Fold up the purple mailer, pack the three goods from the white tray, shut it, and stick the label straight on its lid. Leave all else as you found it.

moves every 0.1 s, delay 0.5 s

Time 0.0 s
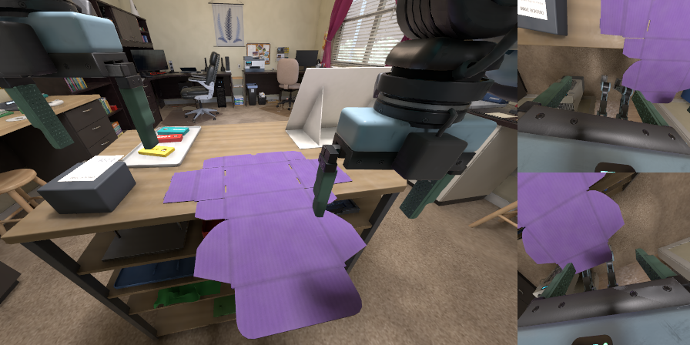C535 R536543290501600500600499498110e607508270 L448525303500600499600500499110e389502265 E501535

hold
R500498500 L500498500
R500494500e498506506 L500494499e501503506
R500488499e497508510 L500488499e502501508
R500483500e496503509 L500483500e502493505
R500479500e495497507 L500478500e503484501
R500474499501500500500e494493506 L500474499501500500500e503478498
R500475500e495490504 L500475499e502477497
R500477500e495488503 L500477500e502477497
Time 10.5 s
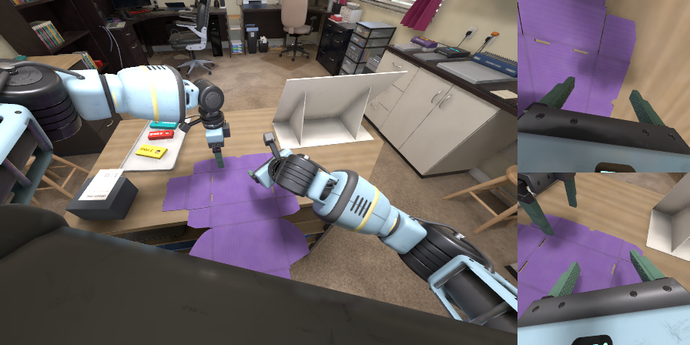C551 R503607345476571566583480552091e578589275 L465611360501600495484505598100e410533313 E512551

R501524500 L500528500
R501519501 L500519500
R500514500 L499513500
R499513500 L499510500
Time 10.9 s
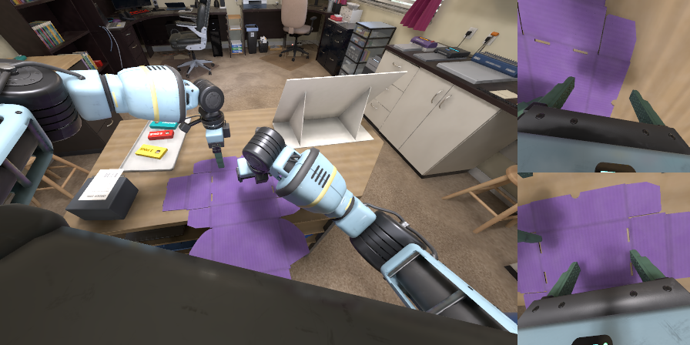C551 R497613337493594534598499521091e561587278 L465612360501600495484505598100e410534313 E512551

R500514500
L500503501
L500503501
hold
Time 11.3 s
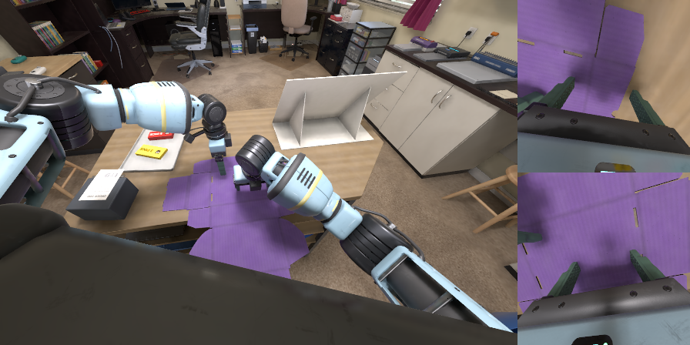C551 R495623335496596527599500516091e558589277 L465622360501600494484506598100e411539314 E512551

hold
L500502498
R499513500 L501501495
R499513501 L502501492
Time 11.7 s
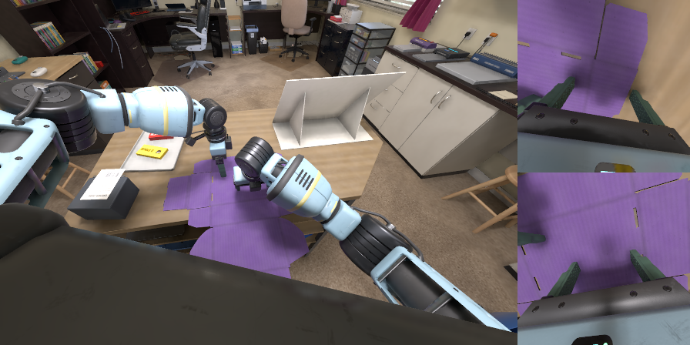C551 R495623336497596529599499516091e558590277 L465624360500600495483505599100e412540315 E512551

R499513502 L502501491
L501500494
L501500495
hold
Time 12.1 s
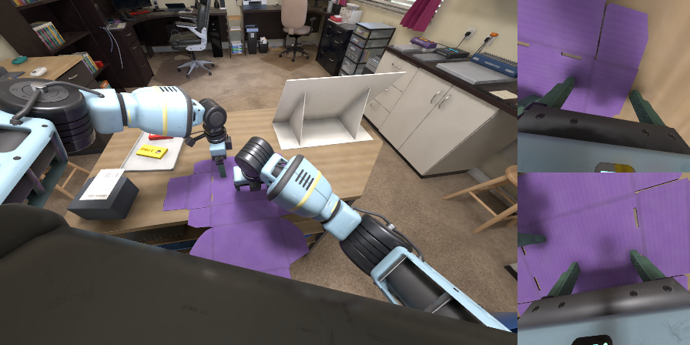C551 R495623336497596529599498516091e558590277 L465624359500600496483504599101e411540314 E512551

hold
L502501495
L502500494
L502496494498501500507
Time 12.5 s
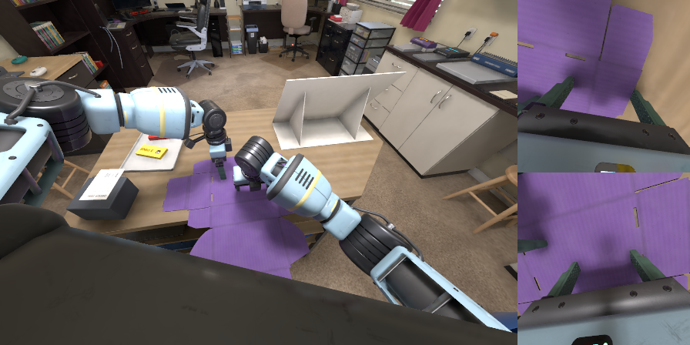C551 R495623336497596528599499516091e557589277 L465624358500600496483504599103e410540314 E512551

L503492495
L504487494496501499500
L504483492493501498500
L504479490488501497500
L504477488483501497500
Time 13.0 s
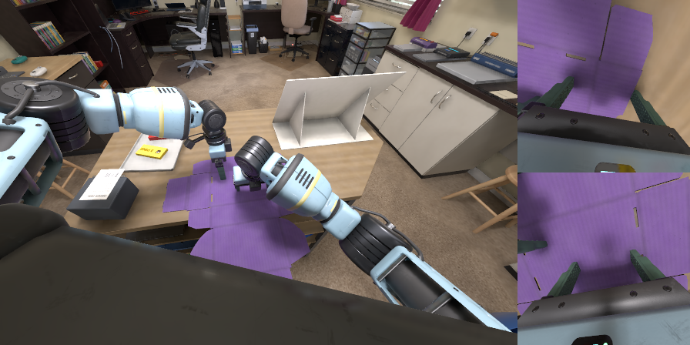C551 R495623335497596527599499517091e557589277 L464624357500600497483503598103e410540314 E512551

L505476485480501496500
L505478485479501496500e512499504
L504487492481502496500
L502497501485502497500
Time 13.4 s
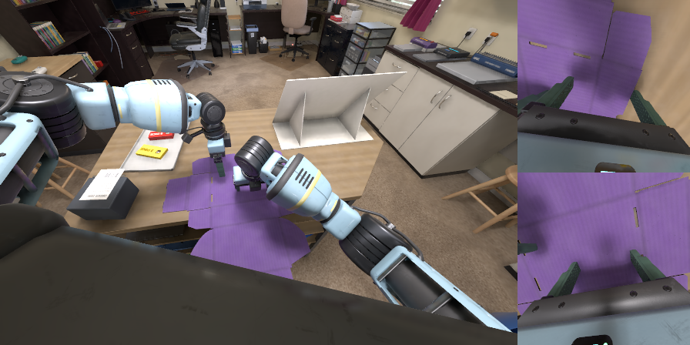C551 R495623336497596527599499517091e557589277 L465616356501599490483511598104e409537314 E512551

L500506512490501498500
L499513520494501498500
L498521521497500499500
L498524515
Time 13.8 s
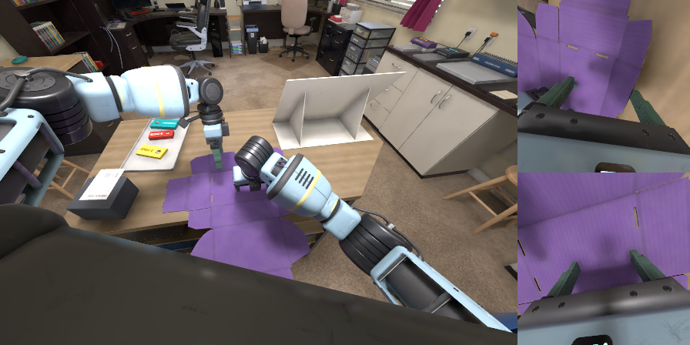C551 R495623336497596527599498517091e557589277 L465607353505594466484535592102e414536315 E512551

L499518502498500500500
L499508491496500499500
L496495486496500499500
L493486486497499498492
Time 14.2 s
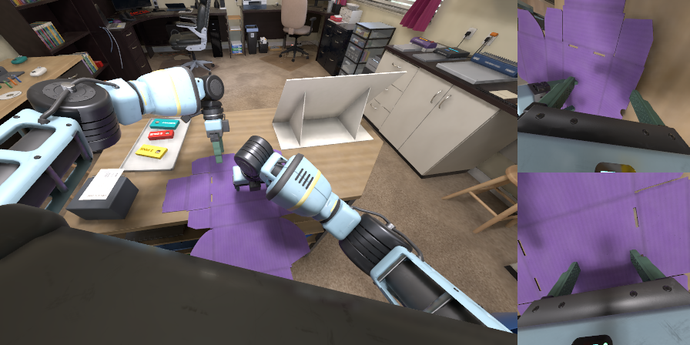C551 R495622336497596528599498517091e557589277 L465610358507590457485544589100e422541317 E512551

L492481484501497495500e460482492
L492482480505495491466e447480486
L495488475507494489500
L501496472507493488480
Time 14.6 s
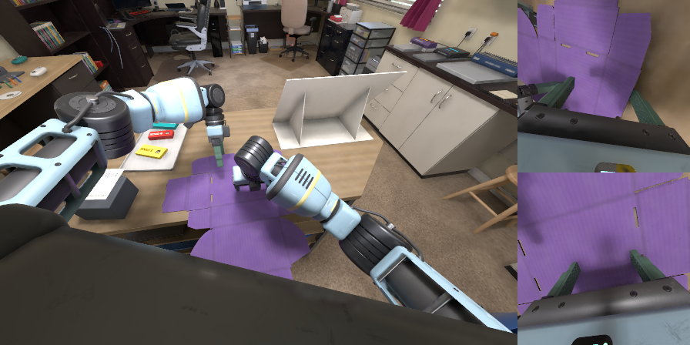C551 R495623336497596528599499517091e557589277 L464615356508588453485548587101e424546317 E512551

L504504470505495489500
L504511472503497492494
L502514484504499499500
L502511501509500506485
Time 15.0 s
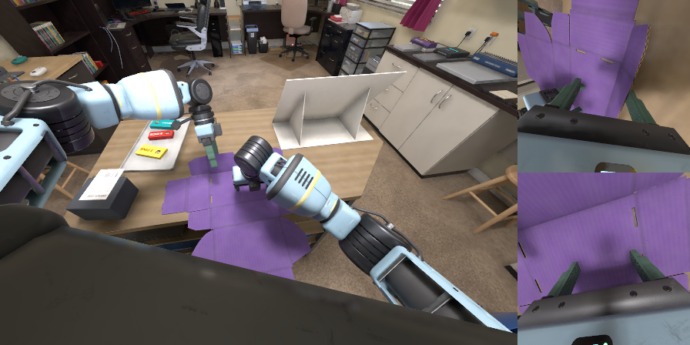C551 R495623336497596528599499517091e557589277 L462608348521589460485543589068e404540312 E512551

L504509520515502513500
L507508531519504518487
L508509532517503517500e532486516
R501510503 L508510526513501512491e527489512
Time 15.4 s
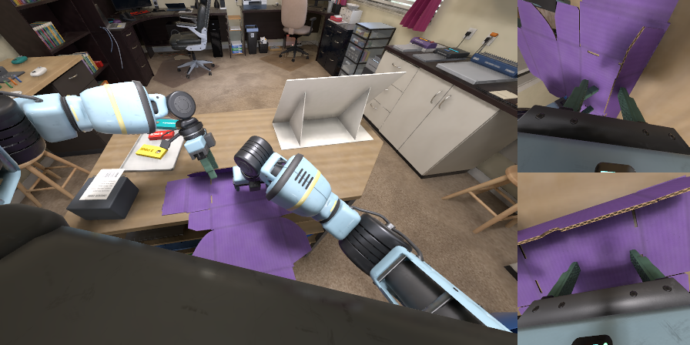C551 R495623336497596528599499517091e557589277 L463610338532589468485538591055e392541306 E512551

R501493503 L507510519509501509500e522496509
R503473502499499501493 L506508514505501507490e518500507
R513456497500494500500 L504504508
R526455489501488497482e530481510 L502501502501500501490
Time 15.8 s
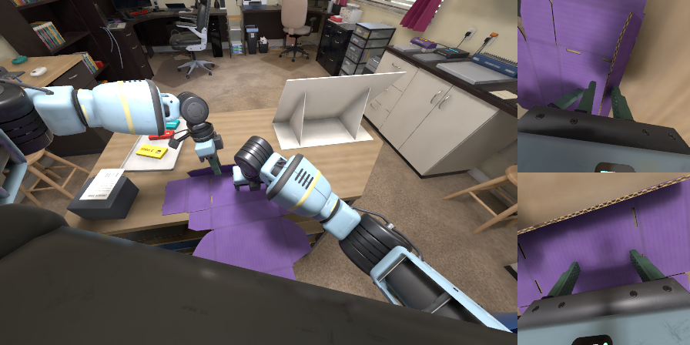C551 R495623336497596528599499517091e557589277 L465613347510599491483511598029e400536310 E512551

R542464483502480494500e555472511 L500501500501500500500
R553473478501474492489e573461507
R560478476500471491500e578452500
R561477475500471491489e574452490
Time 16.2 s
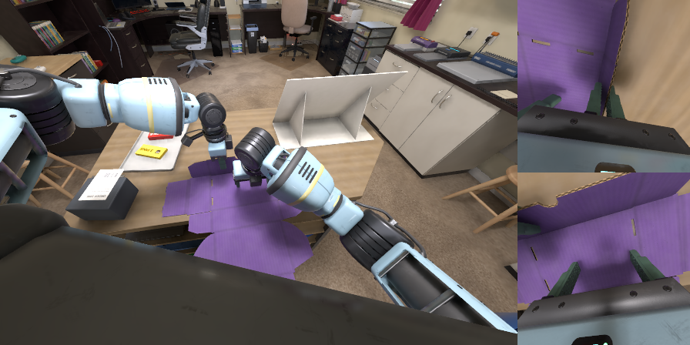C551 R498612335496596527598498520084e559586279 L468616353500600499484501599010e408535312 E512551

R560478474500471491500e564465480
R555480476500473492500e553477475
R535488485499483494500e532488482
R514496494
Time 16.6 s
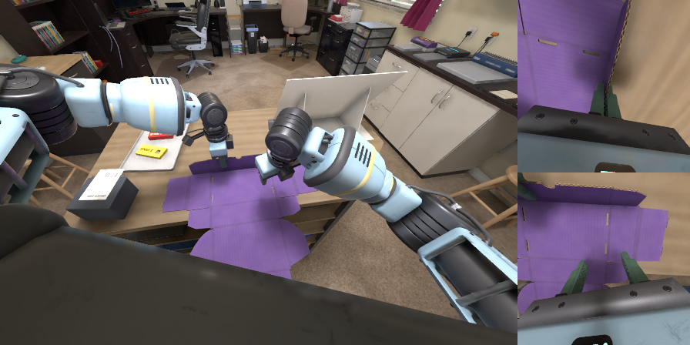C551 R518599327497596528585488551061e587570282 L468616353500600500484500599003e407534312 E512551

hold
hold
R500501500500500500500
hold
